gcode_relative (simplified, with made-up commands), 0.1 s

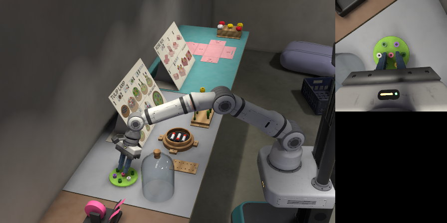R 808 194 50, 27 30 -91, 75 -66 0, 25. Camera 546 1463 1209, 4 -83 -56, -100 -4 -1

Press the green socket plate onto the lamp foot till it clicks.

G91 G1 X-0.3 Y-0.1 Z-5.5
